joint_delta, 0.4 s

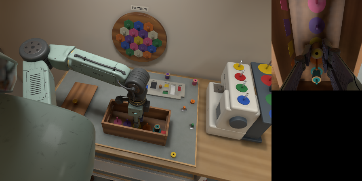R joints -37 101 87 135 -100 -84 -7, 518 -175 58, 0 0 -100, 100 0 0, 22. Torso joints 605. Base. Camera 70 -277 788, 64 15 -76, 23 -97 0

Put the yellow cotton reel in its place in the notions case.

R501488522506529511494510 B500500500
